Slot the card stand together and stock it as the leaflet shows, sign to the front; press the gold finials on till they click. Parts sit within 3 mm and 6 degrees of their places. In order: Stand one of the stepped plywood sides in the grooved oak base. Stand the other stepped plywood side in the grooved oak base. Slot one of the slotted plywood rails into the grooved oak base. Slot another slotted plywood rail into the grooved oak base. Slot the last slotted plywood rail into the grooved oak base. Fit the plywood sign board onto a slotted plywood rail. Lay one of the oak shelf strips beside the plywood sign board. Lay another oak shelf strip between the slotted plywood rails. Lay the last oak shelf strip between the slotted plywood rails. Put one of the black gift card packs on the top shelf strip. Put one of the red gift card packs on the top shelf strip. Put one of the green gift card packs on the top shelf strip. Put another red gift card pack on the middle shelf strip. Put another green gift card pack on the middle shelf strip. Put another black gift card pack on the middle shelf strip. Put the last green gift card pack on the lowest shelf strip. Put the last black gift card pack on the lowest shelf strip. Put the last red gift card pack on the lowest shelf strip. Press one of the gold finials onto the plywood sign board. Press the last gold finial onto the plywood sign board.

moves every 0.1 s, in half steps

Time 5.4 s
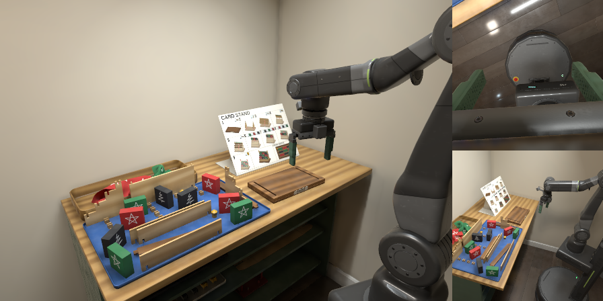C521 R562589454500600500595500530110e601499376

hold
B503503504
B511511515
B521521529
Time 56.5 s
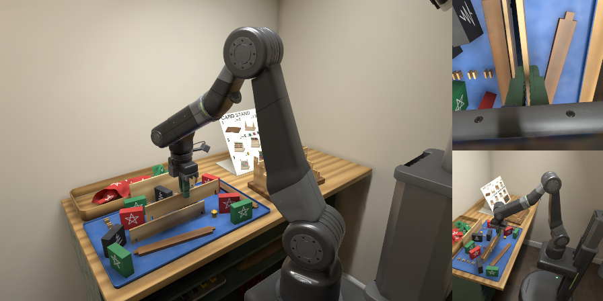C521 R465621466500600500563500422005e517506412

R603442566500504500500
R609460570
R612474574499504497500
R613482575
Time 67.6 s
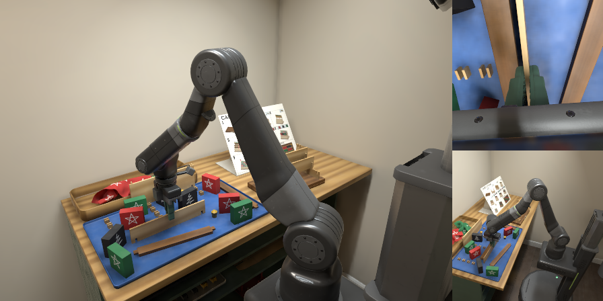C521 R449642462500600500560500420005e497517418

R519426508
R538406518
R566406531
R589420542
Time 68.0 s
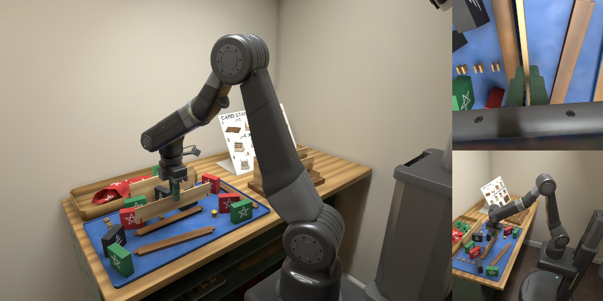C521 R457624466499600500560500420005e510509415

R604438552501502498500
R612452555
R616464557501502498500
R618470557
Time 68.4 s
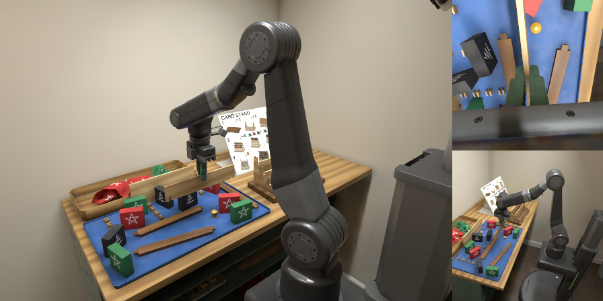C521 R480613478499600500559501419005e525505413

R620476558501502498500
R619482560501502498500
R619486560501502498500
R619488560499502497500
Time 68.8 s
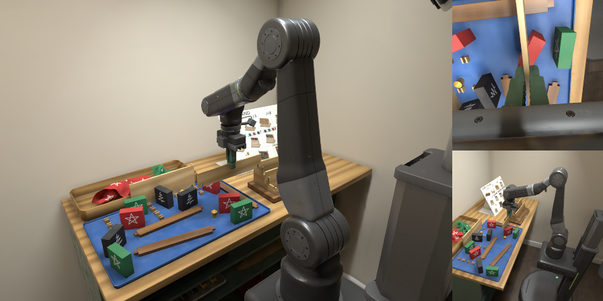C521 R506609491499600500558501419005e534503415

R621492561499502497500
R621496561501502498500
R622500559501504498500
R620504558
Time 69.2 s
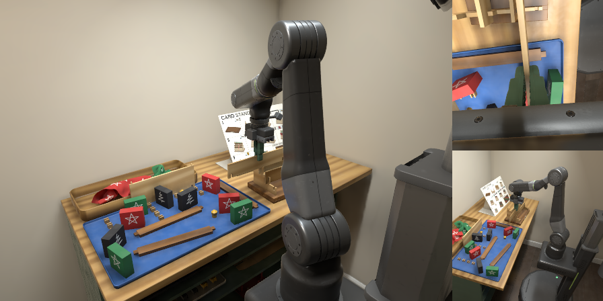C521 R532607504500600500556500417005e539504422

R619512560
R618518561501502498500
R614530559
R609546553501502498500
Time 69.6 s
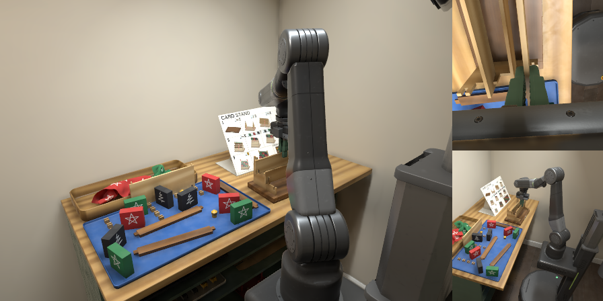C521 R557611516500600500555500417005e546509435

R588564544
R564574533
R537564517
R516546506
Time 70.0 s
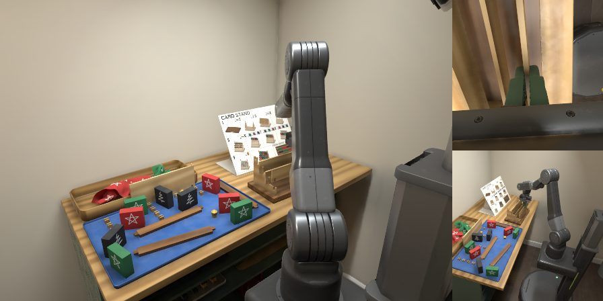C521 R572625524500600500555500416005e552516448

R503524499
hold
hold
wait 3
R498498496
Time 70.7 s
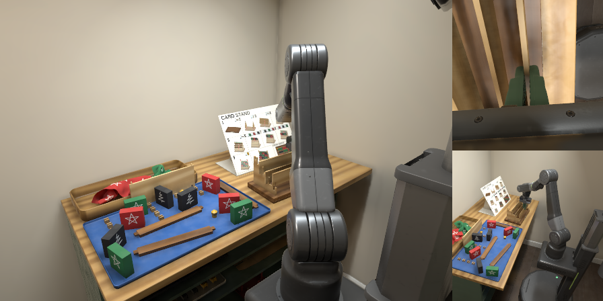C521 R572628524501600500555500416005e552517450

hold
hold
hold
R499504497
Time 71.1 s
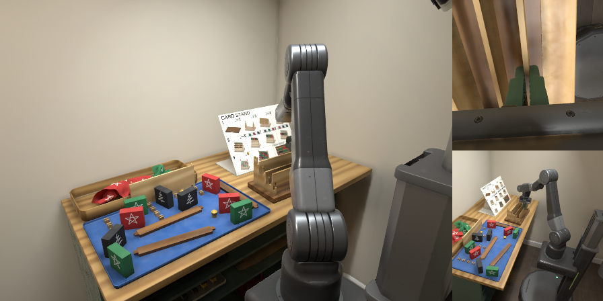C521 R572628524501600500555500416005e552517450

R498510496500502500500
R497514498
R498516499
R501516498
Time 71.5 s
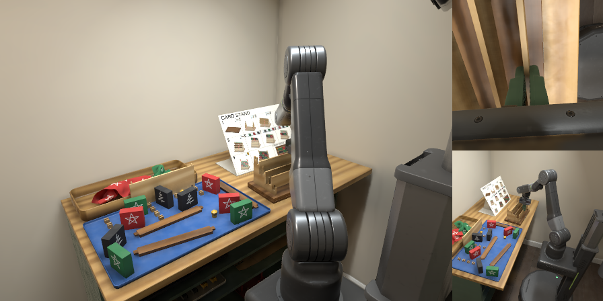C521 R571632524501600500554500416005e552518452

R501516498
R499516497
R499516497
R499516497
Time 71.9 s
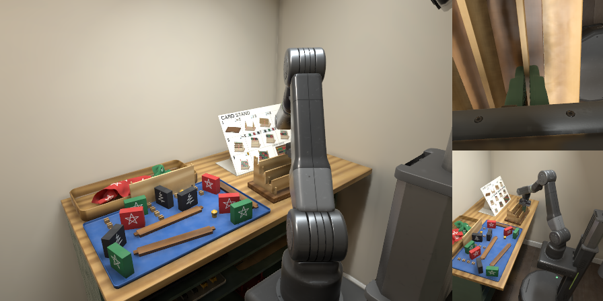C521 R572636524501600500554500416005e552519453

R498516499
hold
hold
hold
R500500500502500501513
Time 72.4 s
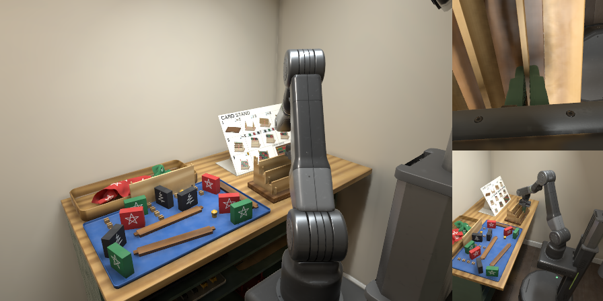C521 R572638524501600500554499416005e552520455

hold
R498500499
R498500499500500500500
hold
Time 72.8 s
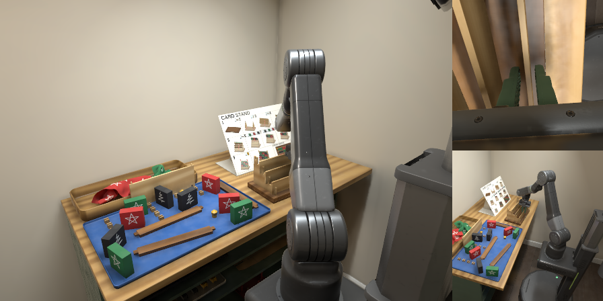C521 R572638524500600500554500416018e552520455

hold
R499486497
R499466497
R491438496
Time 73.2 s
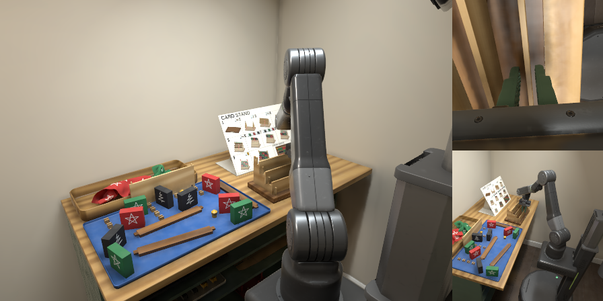C521 R572635524500600500554500416018e552519453

R473412494
R442402493
R410414491500498500500
R386434491
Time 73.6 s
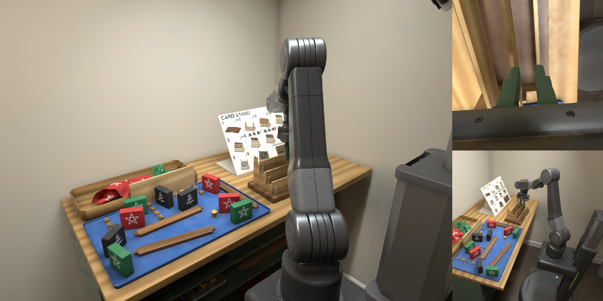C521 R560616523500600500555500416018e547513443

R374452491500498500500
R370466490
R366476488499498502500
R366482488499496502500
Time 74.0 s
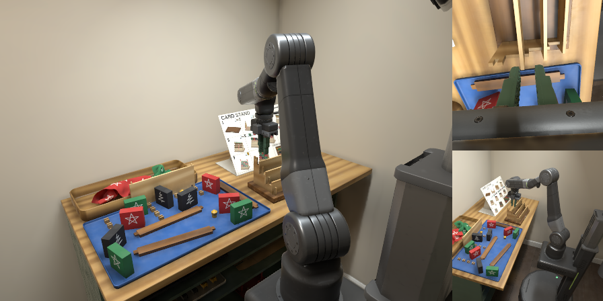C521 R532608521501600500556500417018e537511437

R365486490
R364490489
R364492489499498502500
R365494490
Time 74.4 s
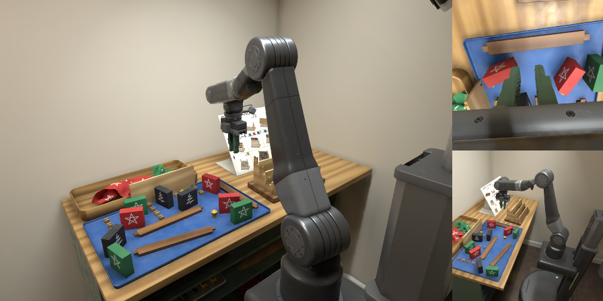C521 R502605519501600500557499418018e526512437

R365496490502498501500
R365496490502498501500
R366494488
R366496488499496502500
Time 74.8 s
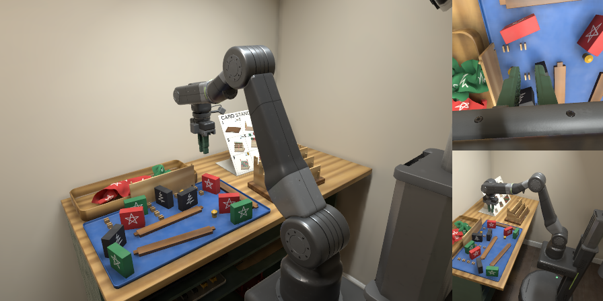C521 R473605517501600500558500419018e512518438

R365496490
R370496490
R380496490501498503500
R403496491
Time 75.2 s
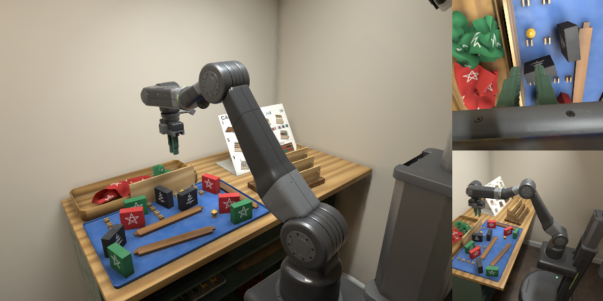C521 R444604515500600500560500420018e497527441

R434496495
R465496498
R487498498
hold
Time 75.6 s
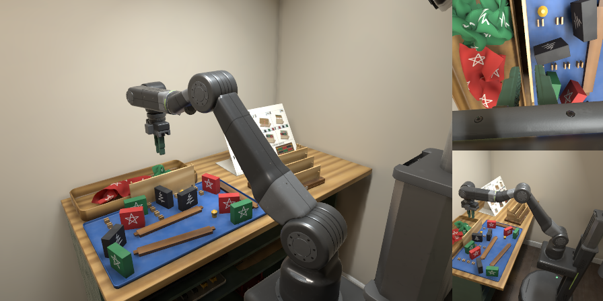C521 R434604515500600500560500420018e491532442

hold
hold
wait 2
R504498501
hold
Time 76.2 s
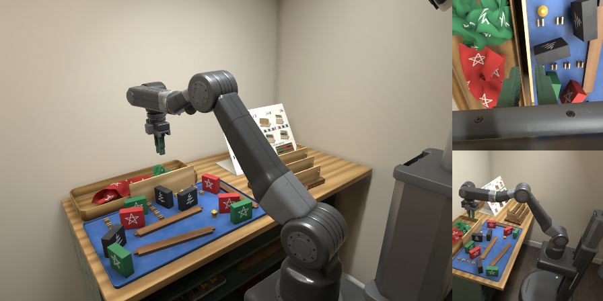C521 R435604515500600500560500420018e491532442

hold
hold
R504516498500500500508
R504538498
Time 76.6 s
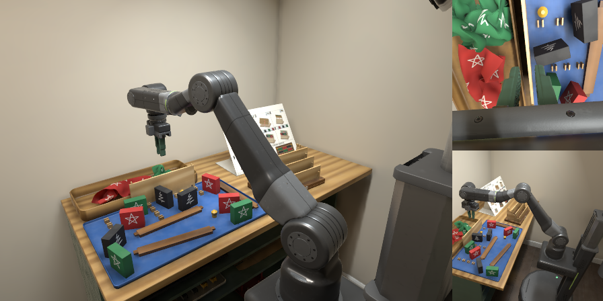C521 R435606515500600500560500420018e491532442

R501562498
R501574498
R501564498
R501542498
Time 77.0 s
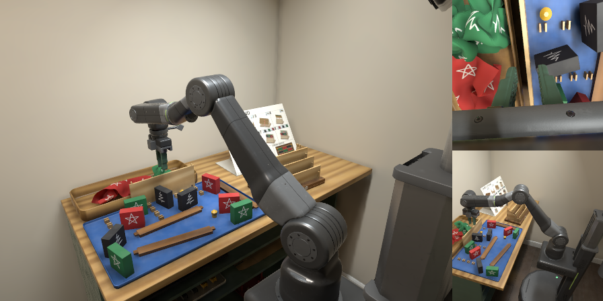C521 R435620515500600500560500420026e489535444

R502518497
hold
R503498499
hold
R503502499
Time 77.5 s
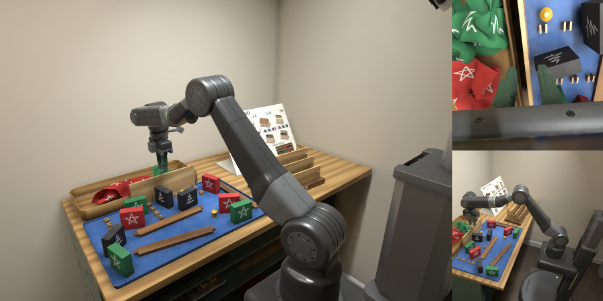C521 R435622515500600500560500420026e489535444

R501514498
R501530498
R501538498
R503540499
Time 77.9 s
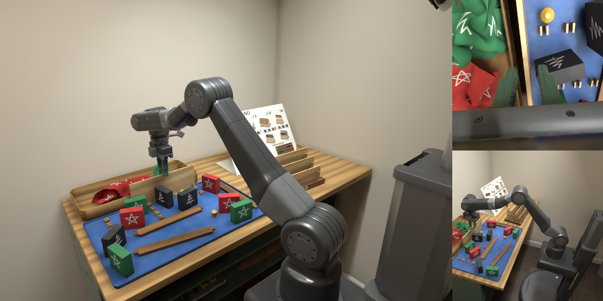C521 R435628514500600500560500420026e488537445

R502536501
R503530499
R501516498
hold
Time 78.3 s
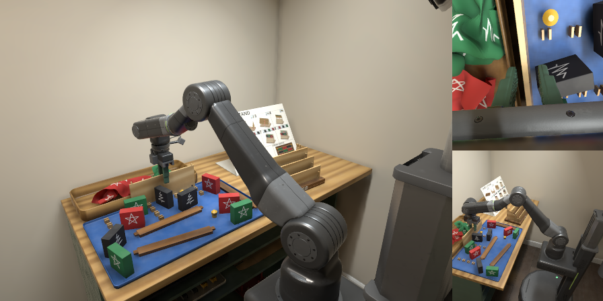C521 R435634515500600500560500420026e487539446

hold
hold
hold
R503498499500500500474
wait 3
